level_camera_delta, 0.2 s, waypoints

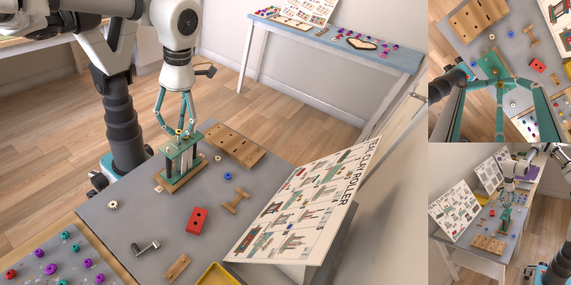R -55 449 505, 1 100 -1, -23 -1 -97, 15, tips 0 -13 200, 13 8 200, -11 7 200. Base. Camera 637, 7 69 72, 100 -10 0

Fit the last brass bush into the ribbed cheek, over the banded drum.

R500504500501499501486t500504499i494497498m506496498 B500500500
